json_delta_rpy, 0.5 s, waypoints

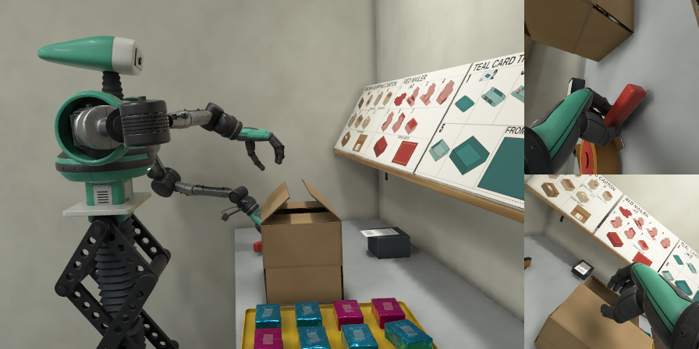R 473 -76 358, 33 14 -93, 92 15 35, 34, tips 15 22 125, 21 71 125, 4 71 125, -12 72 121, -28 74 109. L 483 204 26, 33 27 -90, -62 78 1, 16, tips 16 -29 124, 20 -61 126, 5 -61 125, -12 -60 122, -27 -56 109. Base. Camera 426 -1361 503, 2 99 -14, 100 -3 -6

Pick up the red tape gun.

{"right": {"position": {"x": -0.7, "y": 0.7, "z": -0.7}, "thumb": {"thumb_x": -0.2, "thumb_y": -0.7, "thumb_z": 0.0}, "middle": {"middle_x": 0.5, "middle_y": -1.1, "middle_z": 0.2}, "ring": {"ring_x": 0.0, "ring_y": 0.4, "ring_z": 0.1}, "little": {"little_x": 0.2, "little_y": -0.1, "little_z": 0.0}}, "left": {"position": {"x": -12.8, "y": -29.7, "z": 4.0}, "rotation": {"roll": 0.2, "pitch": -0.7, "yaw": 18.6}, "grip": 0.01, "thumb": {"thumb_x": 3.0, "thumb_y": -31.1, "thumb_z": -12.7}, "index": {"index_x": -0.4, "index_y": 18.5, "index_z": -7.3}, "middle": {"middle_x": 0.3, "middle_y": 7.9, "middle_z": -3.3}, "ring": {"ring_x": 0.8, "ring_y": 4.4, "ring_z": -1.9}, "little": {"little_x": -0.1, "little_y": -0.6, "little_z": 0.0}}, "base": {"forward": 0.0, "left": 0.2, "turn_left": 0.0}}
